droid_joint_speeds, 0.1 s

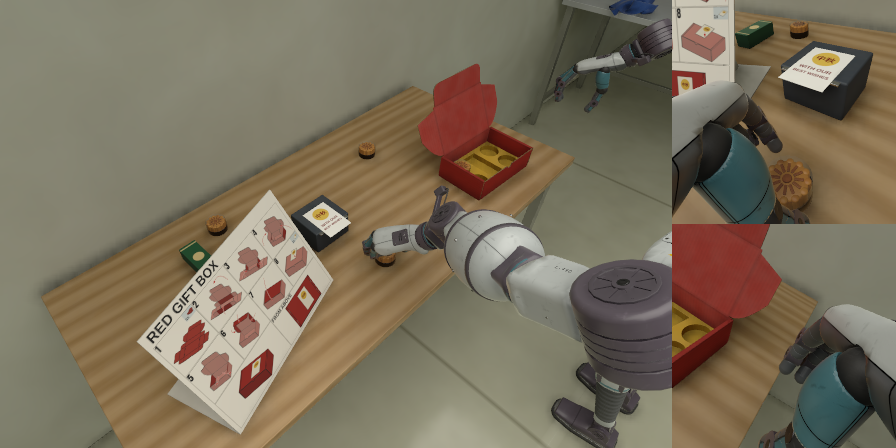R joints 118 79 -120 133 37 -42 74, 564 -273 953, 6 19 -98, 99 12 8, 70, tips 21 13 153, 30 103 155, 6 104 155. L joints 78 80 -91 109 20 -46 126, 647 515 826, 33 -27 -91, -62 -78 0, 49, tips 21 -10 153, 21 -105 154, 9 -54 93. Torso joints 497. Base. Camera 188 1099 1697, 52 -46 -72, -69 -72 -4

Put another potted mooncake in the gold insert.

[0.00, 0.00, 0.00, 0.00, 0.00, 0.00, 0.00, 0.41, 0.000, 0.000, 0.000, 0.000, 0.000, 0.000, 0.000, 0.000, 0.000, -0.02, -0.01, 0.00, -0.02, -0.03, 0.02, 0.03, 0.64, 0.000, 0.000, 0.000, 0.000, 0.000, 0.000, 0.000, 0.000, 0.000, 0.000, 0.000, 0.000, 0.00]
